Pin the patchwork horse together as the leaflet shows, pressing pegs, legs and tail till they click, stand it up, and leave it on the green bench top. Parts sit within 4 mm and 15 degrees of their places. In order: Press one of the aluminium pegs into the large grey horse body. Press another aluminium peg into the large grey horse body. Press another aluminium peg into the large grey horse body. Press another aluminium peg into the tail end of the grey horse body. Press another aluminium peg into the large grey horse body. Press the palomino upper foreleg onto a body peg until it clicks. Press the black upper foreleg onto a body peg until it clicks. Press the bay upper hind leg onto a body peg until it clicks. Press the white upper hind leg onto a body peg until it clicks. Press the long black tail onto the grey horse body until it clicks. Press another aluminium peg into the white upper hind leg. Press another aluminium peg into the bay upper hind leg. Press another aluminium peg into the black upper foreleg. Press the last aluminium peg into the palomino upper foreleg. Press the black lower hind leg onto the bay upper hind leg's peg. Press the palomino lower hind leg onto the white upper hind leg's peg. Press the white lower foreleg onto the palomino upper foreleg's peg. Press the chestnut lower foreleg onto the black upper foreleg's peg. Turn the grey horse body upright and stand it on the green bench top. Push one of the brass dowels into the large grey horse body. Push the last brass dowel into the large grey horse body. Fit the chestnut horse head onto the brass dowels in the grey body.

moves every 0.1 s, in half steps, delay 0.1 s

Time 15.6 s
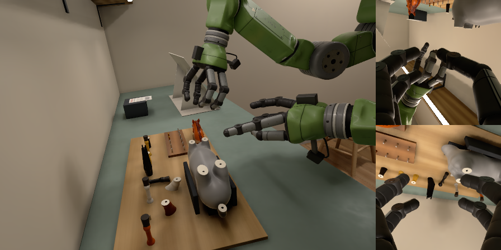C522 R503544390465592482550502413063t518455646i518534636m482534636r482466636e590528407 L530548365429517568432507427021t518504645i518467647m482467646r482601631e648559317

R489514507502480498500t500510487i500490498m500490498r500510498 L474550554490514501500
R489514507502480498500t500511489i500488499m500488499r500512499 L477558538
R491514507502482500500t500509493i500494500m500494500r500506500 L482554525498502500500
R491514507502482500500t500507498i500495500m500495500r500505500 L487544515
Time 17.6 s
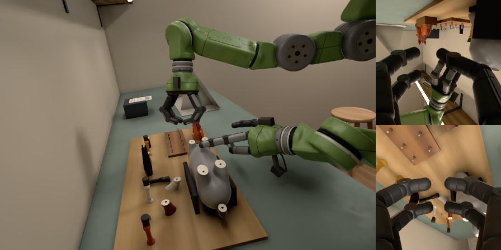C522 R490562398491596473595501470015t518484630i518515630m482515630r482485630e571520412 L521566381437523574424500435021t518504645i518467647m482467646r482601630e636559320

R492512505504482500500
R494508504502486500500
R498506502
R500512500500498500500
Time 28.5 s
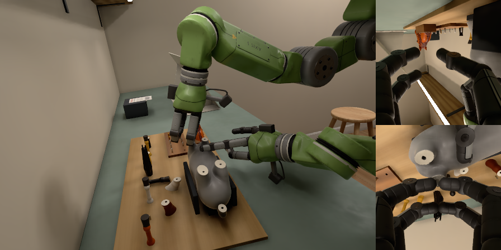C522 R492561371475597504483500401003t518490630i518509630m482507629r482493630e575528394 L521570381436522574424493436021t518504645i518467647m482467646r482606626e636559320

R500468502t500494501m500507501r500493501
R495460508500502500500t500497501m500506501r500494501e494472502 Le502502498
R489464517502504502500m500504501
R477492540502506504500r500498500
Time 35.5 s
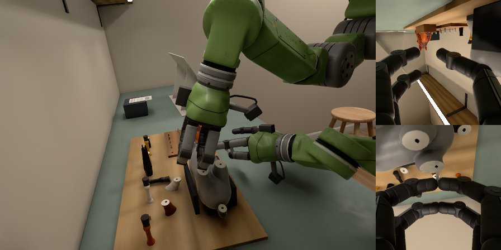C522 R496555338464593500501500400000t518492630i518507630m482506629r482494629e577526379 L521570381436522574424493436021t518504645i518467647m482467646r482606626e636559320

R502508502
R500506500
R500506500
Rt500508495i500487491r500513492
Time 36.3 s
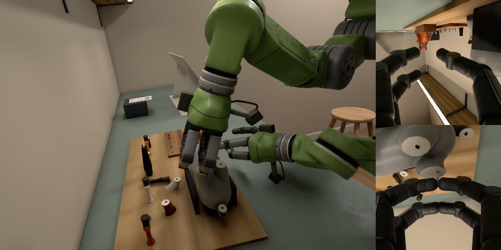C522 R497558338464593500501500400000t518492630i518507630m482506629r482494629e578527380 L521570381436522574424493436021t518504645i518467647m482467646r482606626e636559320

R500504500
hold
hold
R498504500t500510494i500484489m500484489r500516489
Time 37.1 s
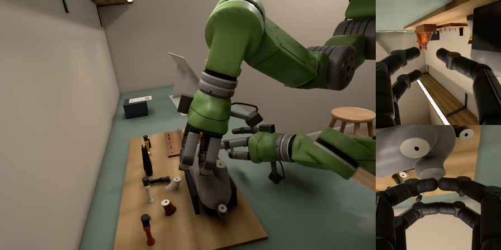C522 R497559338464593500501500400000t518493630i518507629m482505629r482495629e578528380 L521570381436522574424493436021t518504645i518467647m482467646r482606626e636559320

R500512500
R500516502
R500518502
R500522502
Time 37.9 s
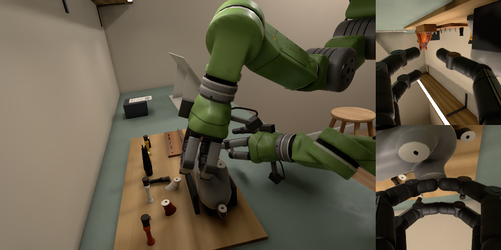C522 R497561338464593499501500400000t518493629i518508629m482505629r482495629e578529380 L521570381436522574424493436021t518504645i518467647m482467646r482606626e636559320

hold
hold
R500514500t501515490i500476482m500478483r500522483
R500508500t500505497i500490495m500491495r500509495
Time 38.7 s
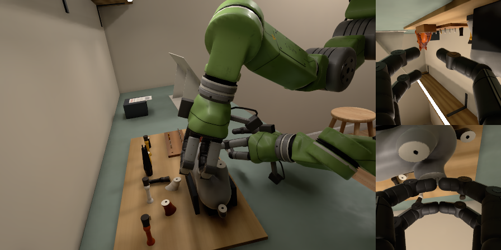C522 R497561338464593500501500400001t518491630i518508630m482507630r482494630e578529380 L521570381436522574424493436021t518504645i518467647m482467646r482606626e636559320

R500480500t500494500i500506500m500507500r500494500
R500462502t500493500i500507500m500507500r500493500
R497454510500496500500t500496501i500505501m500506501r500493501e494472504 Le500500498
R494454522500488498500i500502501m500504501
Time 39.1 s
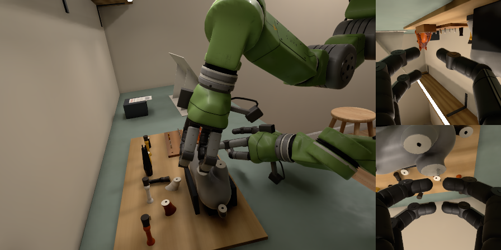C522 R497555338464593499501500400013t518485630i518514630m482513630r482488630e577527380 L521570381436522574424493436021t518504645i518467647m482467646r482606626e636559320

R493472544502478498500
R491492565502468498500t501500500
R488502573502464496500
R486504575502464496500
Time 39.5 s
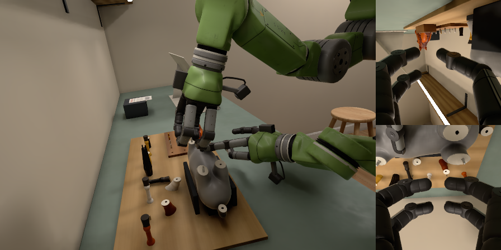C522 R495550349466594494520501402015t518485630i518515631m482515631r482485630e577524385 L521570381436522574424493436021t518504645i518467647m482467646r482606626e636559320

R486506573502462496500
R488504573502462496500
R488504573502464498500
R488504573502464498500
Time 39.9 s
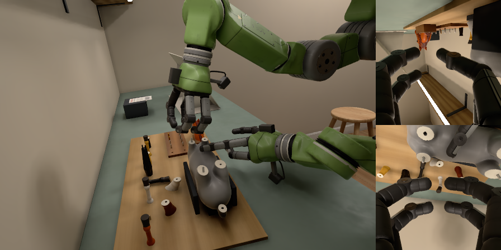C522 R492551365471595486546501411015t519485630i518515631m482515631r482485630e576525395 L521570381436522574424493436021t518504645i518467647m482467646r482606626e636559320

R486504573502462496500
R486504573504462496500
R486504573504462498500
R488504573502464498500
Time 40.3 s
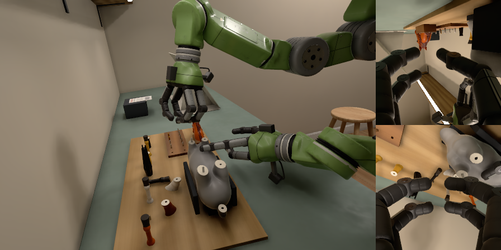C522 R490552381478595480569501428015t519485630i518515631m482515631r482485630e574523402 L521570381436522574424493436021t518504645i518467647m482467646r482606626e636559320

R488502573502464498500 L506524498
R486504571502462498500
R486508569504464496500
R489516563504468496500
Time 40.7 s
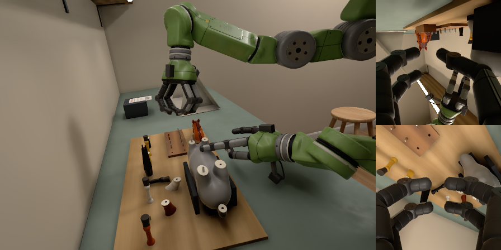C522 R487553396485596476586501450015t519485630i518515631m482515631r482485630e570519410 L521570381436522573424493436021t518504645i518467647m482467646r482606626e636559320

R492534550502474498500
R493554536502480500500
R496578520e501524508
R498592506502496500500
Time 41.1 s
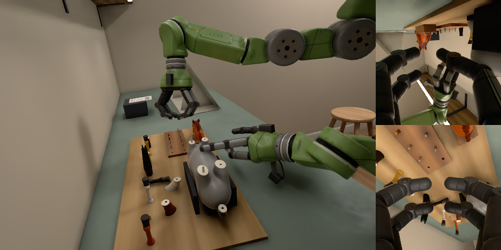C522 R486562407491597475594500466015t519485630i518515631m482515631r482485630e566517415 L521570381436522573424493435021t518504645i518467647m482467646r482606625e636559320

R500588500
R500572498
R502554498
R500536498
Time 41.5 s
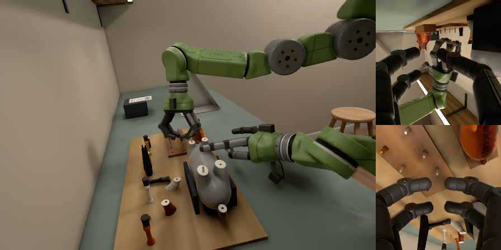C522 R486580407492597476594499467015t519485630i518515631m482515631r482485630e567523415 L521570381436522573424493435021t518504645i518467647m482467646r482606625e636559320

R500520498
R500512498
hold
hold
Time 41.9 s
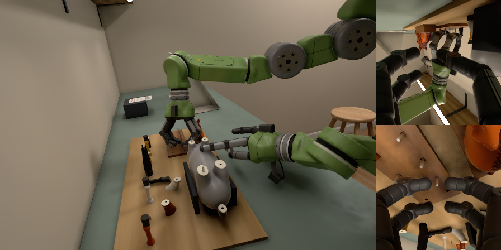C522 R486584407492597476594500467015t519485630i518515631m482515631r482485630e567526415 L521570381436522573424493435021t518504645i518467647m482467646r482606625e636559320

hold
R500500496t500505500i500495500m500495500r500504500
hold
Ri500495500m500495500r500505500
R498498498t500503500i500495500m500495500r500505500
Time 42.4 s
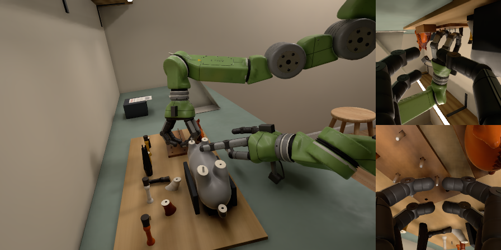C522 R485584407492597476594500467007t519489630i518512631m482512631r482488630e567526415 L521570381436522573424493436021t518504645i518467647m482467646r482606625e636559320

Rt500503500i500495500m500495500r500505500
R500500496t500503500i500495500m500495500r500505500
Rt500499500i500499500m500495500r500505500
Rt500501499i500496498m500497498r500502499
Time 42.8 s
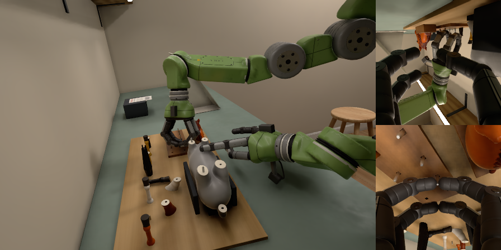C522 R485584406492597476594500467001t519491631i518508631m482507631r482493631e567526415 L521570381436522573424493436021t518504645i518467647m482467646r482606625e636559320

Rt500505496i500491494m500492494r500507495
Rt500509494i500487491m500488490r500512491
R500500500i500487491m500488491
Rt500509495i500487492m500487492r500513492
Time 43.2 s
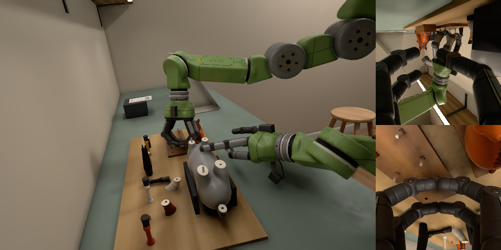C522 R485584406492597476594500467000t519491630i518506630m482506630r482494629e567526415 L521570381436522573424493436021t518504645i518467647m482467646r482606625e636559320

R500494498
R500488498
R500482498
R500476500
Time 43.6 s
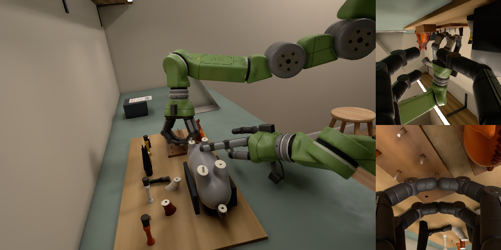C522 R485582406492597476594500466000t519492630i518507630m482505630r482494630e567526415 L521570381436522573424493436021t518504645i518467647m482467646r482606625e636559320

R500472500
R500474498
hold
R500494498
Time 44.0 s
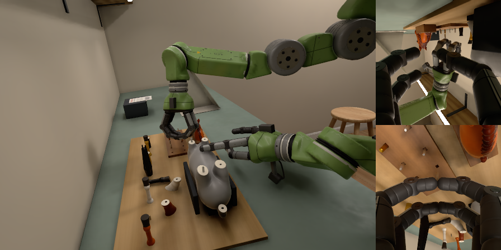C522 R485577406491597476594500466000t519492630i518507630m482505630r482494630e567524415 L521570381436522573424493436021t518504645i518467647m482467646r482606625e636559320

hold
hold
R500482498
R500462498
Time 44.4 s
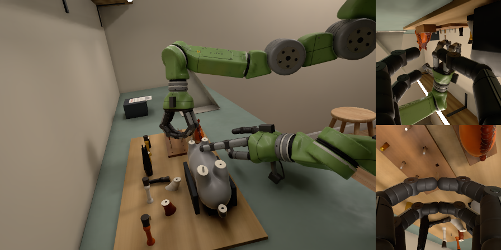C522 R485575406492597476594500467000t519492630i518507630m482505630r482494630e567523415 L521570381436522573424493436021t518504645i518467647m482467646r482606625e636559320

R500440496
R505428492500498500500
R510428475500494500500
R518440451500490500500
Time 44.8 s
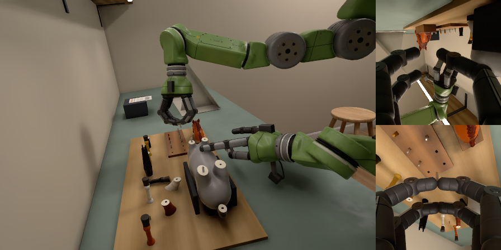C522 R486563406491597476595500467000t519492630i518507630m482505630r482494629e566519415 L521570381436522573424493435021t518504645i518467647m482467646r482606625e636559320

R526460426500484500500
R533474410500480498500
R538482403500480498500
R538484401498478500500
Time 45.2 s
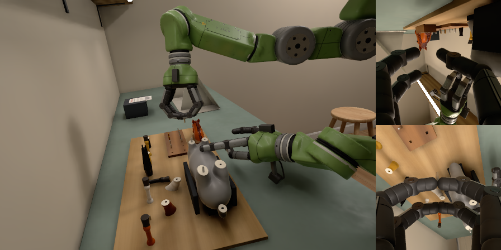C522 R492555389494597475598500479000t519492630i518507630m482505630r482494629e569516409 L521570381436522573424493436021t518504645i518467647m482467646r482606625e636559320

R538484401498478500500e517490463 Le502502498
R538482401500478498500
R538484401500478498500
R536482401498478500500
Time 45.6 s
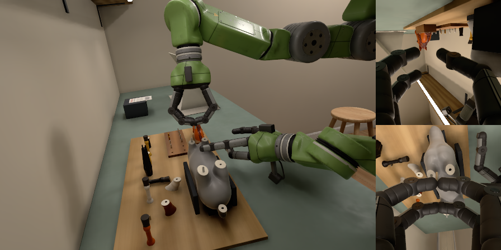C522 R501551368499597475600500495000t519492630i518507630m482505630r482494629e573514401 L521570381436522573424493436021t518504645i518467647m482467646r482606625e636559320

R536482403498480500500
R536484403500480500500
R536492407500480500500
R531500418498482500500
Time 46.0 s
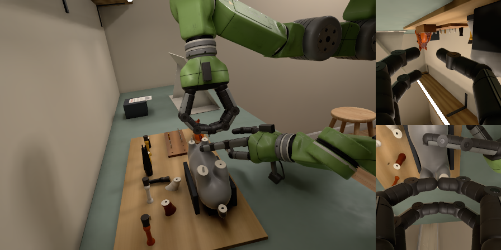C522 R508548347502597475599500511000t519492630i518507630m482505630r482494629e574512392 L521570381436522573424493436021t518504645i518467647m482467646r482606626e636559320

R520520447498488500500
R508536477
R502536496
R500526502
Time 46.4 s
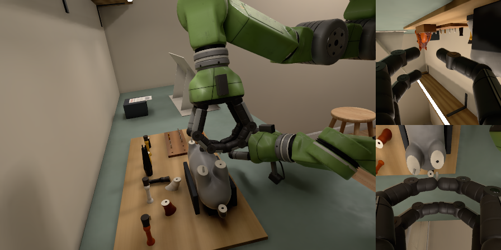C522 R512553337504597475598500518000t519492630i518507630m482505630r482494629e574514387 L521570381436522574424493436021t518504645i518467647m482467646r482606626e636559320

R500516502
R500510500
hold
hold
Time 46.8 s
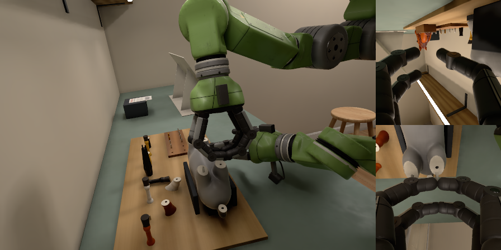C522 R512556337504597474598500518000t519492630i518507630m482505630r482494629e575517387 L521570381436522573424493436021t518504645i518467647m482467646r482606626e636559320

hold
R500506500
R500510502
R500510502
R500506500
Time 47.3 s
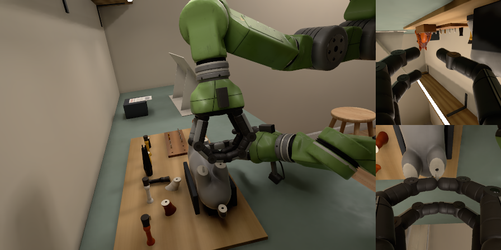C522 R512557338504597474598500518000t519492630i518507630m482505630r482494629e575517387 L521570381436522573424493436021t518504645i518467647m482467646r482606626e636559320

R500504498
R500504498
R500504500
R500506500
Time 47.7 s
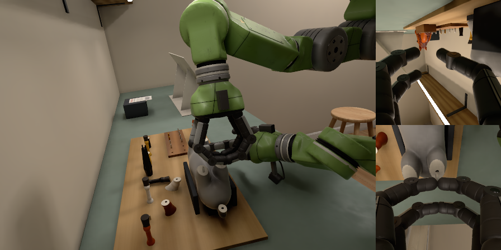C522 R512558337504597474598501518000t519492630i518507630m482505630r482494629e575518387 L521570381436522573424493436021t518504645i518467647m482467646r482606626e636559320

R500508500
R500510500
hold
hold
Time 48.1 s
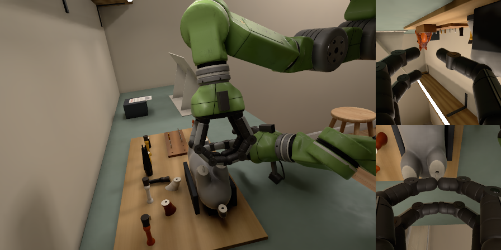C522 R512558338504597474598501518000t519492630i518507630m482505630r482494629e575518388 L521570381436522574424493436021t518504645i518467647m482467646r482606626e636559320

hold
R500502500
R500496500
R498490500
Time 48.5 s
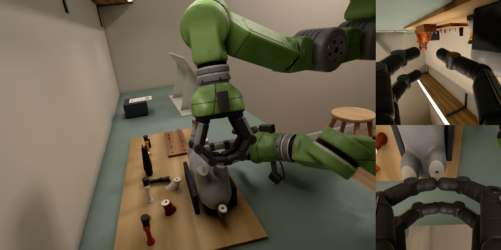C522 R512558338504597474598501518000t519492630i518507630m482505630r482494629e575518388 L521570381436522574424493436021t518504645i518467647m482467646r482606626e636559320

R498486500
R500488500
R500494500
R500498500
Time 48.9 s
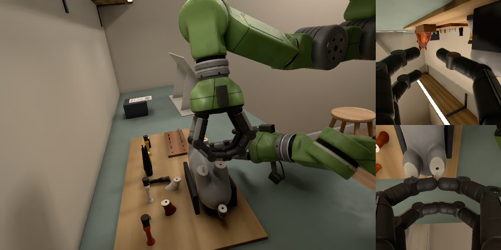C522 R512556338504596474598501518000t519492630i518507630m482505630r482494629e575517387 L521570381436522573424493436021t518504645i518467647m482467646r482606626e636559320

hold
hold
R500508500
R500514502
R500514502
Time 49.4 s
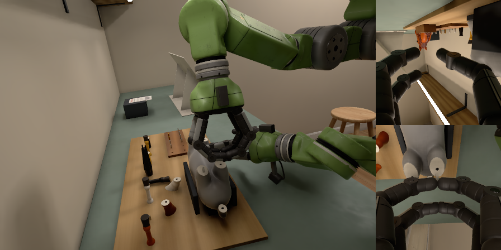C522 R512557338504597474598500518000t519492630i518507630m482505630r482494629e575517387 L521570381436522573424493436021t518504645i518467647m482467646r482606626e636559320

R500508500
R500504498
R500504498
R500506500
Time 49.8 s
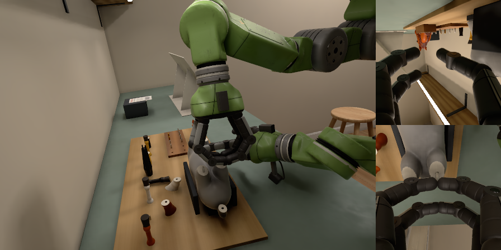C522 R512559338504597474598500518000t519492630i518507630m482505630r482494629e575519388 L521570381436522573424493436021t518504645i518467647m482467646r482606626e636559320

Ri501486491
R500504500
hold
hold
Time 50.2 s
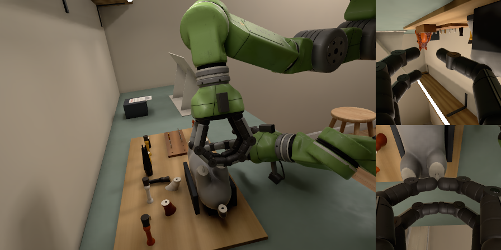C522 R512559338504597474598501518000t519492630i518507630m482505630r482494629e576519388 L521570381436522573424493436021t518504645i518467647m482467646r482606626e636559320

R500504500t499510493i501483488m500484489r500515490
R500506502t499517488i501475479m500476480r500523481
R498508502t499519484i501471474m500473475r500527476
R498510502t500520485i501470474m500472475
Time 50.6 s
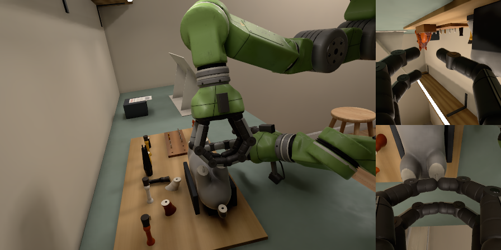C522 R512559338504597474598501518000t518492630i518507630m482505629r482495629e576519388 L521570381436522573424493436021t518504645i518467647m482467646r482606626e636559320

R500512502i501470474r500528476
R500512502t502520485
R500514502
R500518502
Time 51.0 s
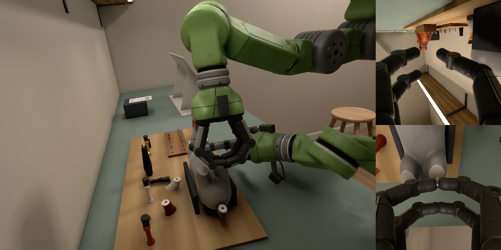C522 R512560338504597474598501518000t518492630i518507630m482505629r482495629e576520388 L521570381436522574424493436021t518504645i518467647m482467646r482606626e636559320

R500520502
R500522502
R498520502
R500520504
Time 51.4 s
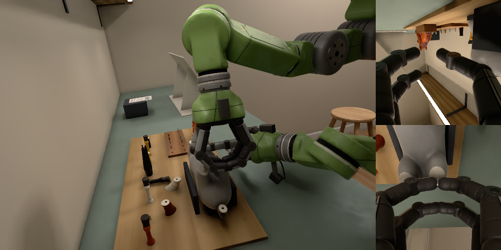C522 R512562338504597474598501518000t519492630i518507630m482505629r482495629e576520388 L521570381436522574424493436021t518504645i518467647m482467646r482606626e636559320

hold
hold
hold
R496512504t499516489i500475482m500477483r500522483
R496506504t500506497i500490495m500491495r500509495
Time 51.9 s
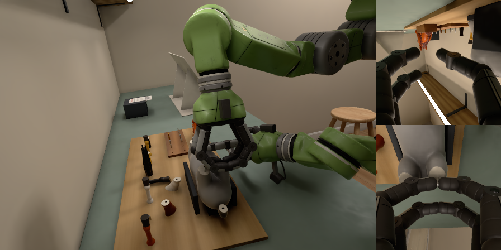C522 R513562338503597475598501518000t519492630i518507630m482505629r482495629e576521388 L521570381436522574424493436021t518504645i518467647m482467646r482606626e636559320

R496502504t500499500i500499500m500499500r500501500
R498500504i500501500m500501500r500499500
R498498504t500498500i500502500m500501500r500498500
R500494502t500498500i500503500m500502499r500498499
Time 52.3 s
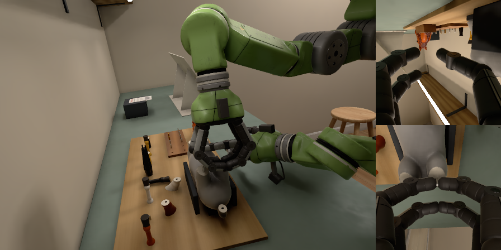C522 R512562338504597475598500518001t519491630i518507631m482506631r482493630e576520388 L521570381436522574424493436021t518504645i518467647m482467646r482606626e636559320

R500478500t500494500i500507500m500506500r500494500
R498462502t500493500i500507500m500508500r500493500
R493456513500498500500t500495500
R486458531500494500500t500499500
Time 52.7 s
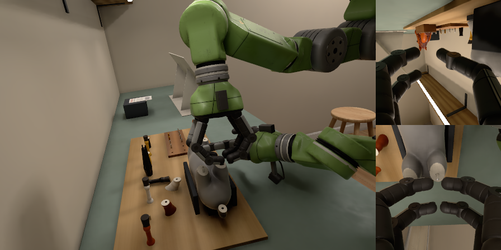C522 R512557339504597474598501518012t519485631i518513631m482511630r482489630e575518388 L521570381436522573424493436021t518504645i518467647m482467646r482606625e636559320

R471478560500490498500m500502500r500498501e484466523 Le502502498
R459502585500486498500
R452512597500486500500
R452514599502486500500
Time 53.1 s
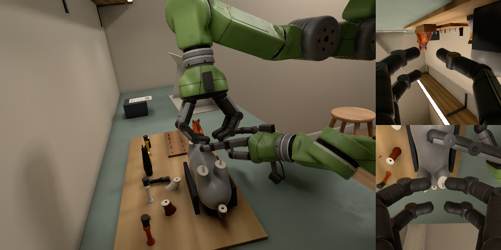C522 R506552350507596474597500524015t519484631i518516631m482515630r482485631e572512392 L521570381436522574424493436021t518504645i518467647m482467646r482606625e636559320

R452512599502484500500
R452514599502484500500
R452514598500486502500
R452512598500486502500
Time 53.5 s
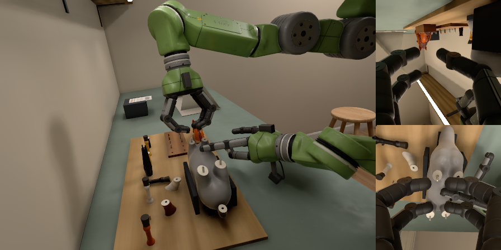C522 R496555372510596476594499535015t519484631i518516631m482515630r482485631e564508401 L521570381436522573424493436021t518504645i518467647m482467646r482606625e636559320

R454512597502486502500e455488539 Le500500498
R454514595502486500500e453496538 Le504500498
R459524585502488500500
R464536573502490502500
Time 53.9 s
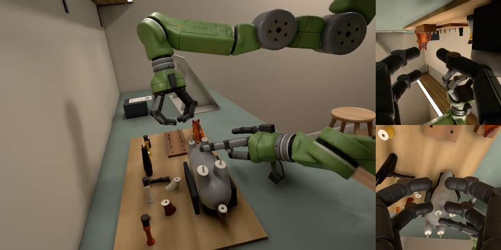C522 R486558393513596476589500545015t519484631i518516631m482515630r482485631e555505409 L521570381436522573424493435021t518504645i518467647m482467646r482607625e636559320

R474560550502492502500e474524524 Le500500498
R484576529
R493580509
R498570500
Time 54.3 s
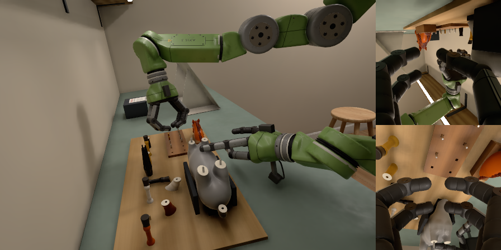C522 R480570405514596477586499551015t519484631i518516631m482515630r482485631e548508415 L521570381436522573424493435021t518504645i518467647m482467646r482607625e636559320

R502556496500500502500
R500538496
R500524498
R500514498
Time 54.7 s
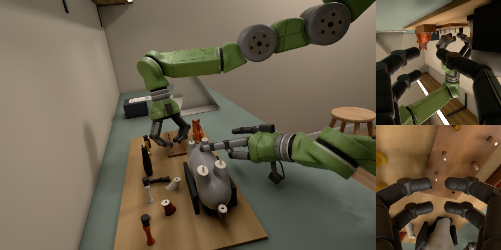C522 R480582406514596477586500551015t519484631i518516631m482515630r482485631e548512415 L521570381436522573424493436021t518504645i518467647m482467646r482607625e636559320

hold
hold
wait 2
Rt500502500i500499500m500499500r500501500
R502500496t500505500i500495500m500495500r500505500
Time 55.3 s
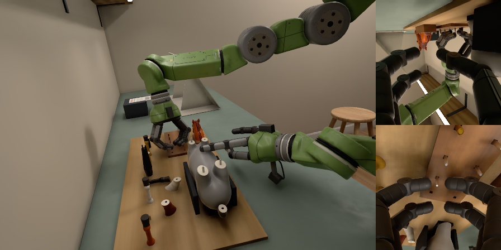C522 R480584406513597477586500551015t519484631i518516631m482515630r482485631e548513415 L521570381436522573424493436021t518504645i518467647m482467646r482607625e636559320

hold
Rt500504500i500495500m500495500r500505500
Rt500503500i500495500m500495500r500505500
Rt500503500i500495500m500495500r500505500
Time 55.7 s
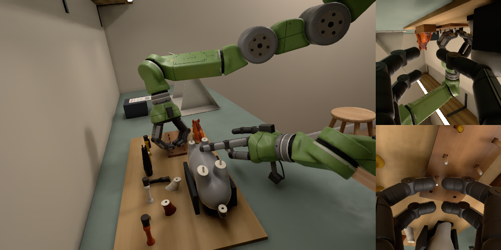C522 R480584405513597477586500551006t519489631i518511631m482511630r482489631e548513415 L521570381436522573424493436021t518504645i518467647m482467646r482607625e636559320

Rt500504500i500495500m500495500r500505500
Rt500499499i500499499m500499499r500501499
Rt500502497i500494495m500495496r500505496
R500500498t499506495i500489492m500490493r500510492
